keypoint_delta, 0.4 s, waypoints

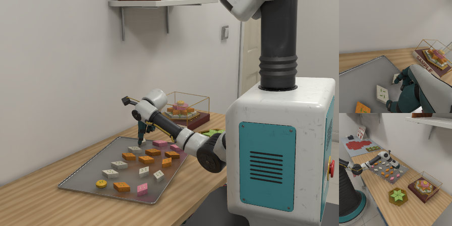R -127 549 1339, -24 97 -1, -8 -1 100, 28, tips 15 17 124, 15 77 125, 6 43 74, -10 40 66, -21 38 59. Base. Camera 610, -1 32 95, 100 2 0

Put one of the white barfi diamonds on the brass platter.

R482506497496498498494499489t500500499i500500500m500500500r500500500l500500499 B500500500
